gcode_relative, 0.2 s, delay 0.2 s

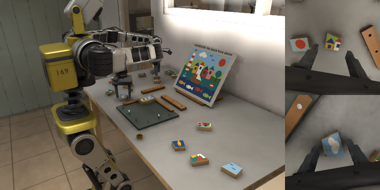R 276 146 26, 0 0 -100, -84 54 0, 63. L 579 254 77, 0 0 -100, -70 -71 0, 63. Base. Camera -198 -1014 601, 42 81 -42, 88 -48 -5

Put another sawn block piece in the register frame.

G4 P0
